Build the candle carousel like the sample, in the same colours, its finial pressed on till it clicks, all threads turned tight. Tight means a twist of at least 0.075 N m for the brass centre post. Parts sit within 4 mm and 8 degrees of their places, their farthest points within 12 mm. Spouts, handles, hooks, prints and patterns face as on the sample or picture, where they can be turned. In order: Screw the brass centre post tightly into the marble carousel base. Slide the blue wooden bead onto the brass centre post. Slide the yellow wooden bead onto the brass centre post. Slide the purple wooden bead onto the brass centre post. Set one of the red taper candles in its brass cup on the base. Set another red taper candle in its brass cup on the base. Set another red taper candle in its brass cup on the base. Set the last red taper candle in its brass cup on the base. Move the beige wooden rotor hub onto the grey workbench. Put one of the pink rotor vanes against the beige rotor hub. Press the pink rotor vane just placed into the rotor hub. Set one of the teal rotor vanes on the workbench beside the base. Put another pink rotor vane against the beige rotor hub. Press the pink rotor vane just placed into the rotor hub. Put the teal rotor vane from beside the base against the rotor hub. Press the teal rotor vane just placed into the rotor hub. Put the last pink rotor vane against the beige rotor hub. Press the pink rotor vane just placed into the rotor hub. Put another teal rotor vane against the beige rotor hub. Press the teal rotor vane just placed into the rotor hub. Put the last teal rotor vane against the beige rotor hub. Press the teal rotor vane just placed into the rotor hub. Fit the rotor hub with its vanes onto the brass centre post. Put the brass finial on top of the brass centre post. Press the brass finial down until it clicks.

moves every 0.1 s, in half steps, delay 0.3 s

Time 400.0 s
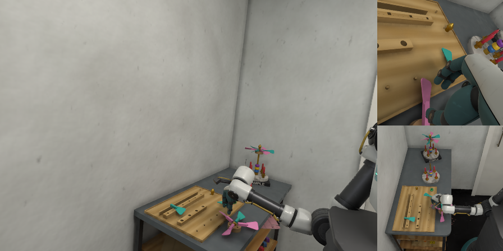C506 R559618489500600504489496599040t515519624i523574625m506574625r490540566l479539560e624589415

hold
hold
hold
R501506497
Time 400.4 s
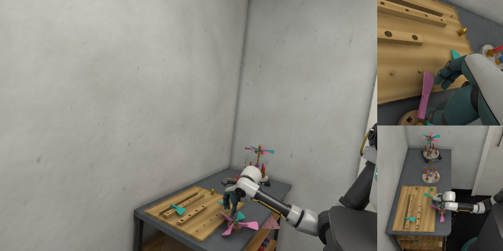C506 R561618488500600500472500596040t515519624i523574625m506574625r490540566l479539560e629591416

R501514497
R501520497
R499520498
R500518500
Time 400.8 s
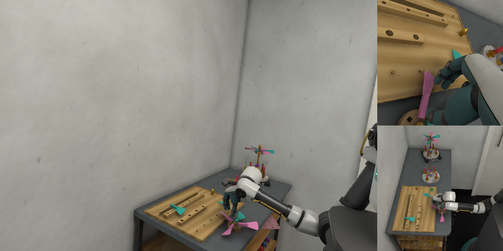C506 R561620488500600500472500596040t515519624i523574625m506574625r490540566l479539560e629591416

R502512499
hold
hold
hold
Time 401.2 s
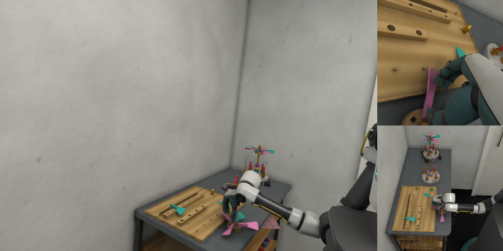C506 R561623488500600500472499596041t515519624i523574625m506574625r490540566l479539560e630591416

R501510497t499500500
R501512497
R501516497
R501518497
R502520496
R502522496t499501501
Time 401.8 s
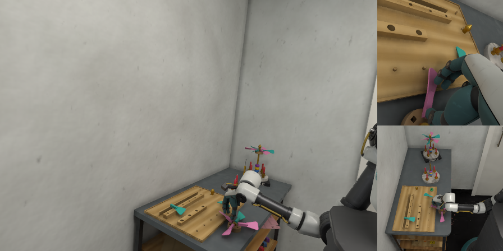C506 R561623488499600500472500596041t515519624i523574625m506574625r490540566l479539560e630591416

hold
Rt499502501
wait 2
R502518496
R502510496
R501494497502498499500
R501474497502494499500t499506500i500495500m500495500
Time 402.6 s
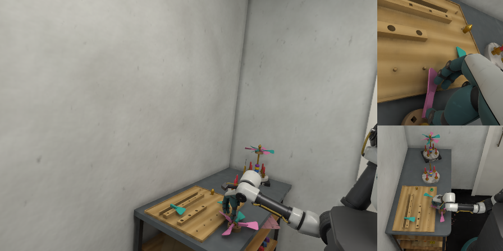C506 R561623488499600499472500596040t515519624i523574625m506574625r490540566l479539560e630591417

R501454497503492501500t500506500
R501448497503490501500t501506500m500495500
R501458497502490499500t501505500i500495500m500495500
R501470497500492500500t500502499i500499500m500499500
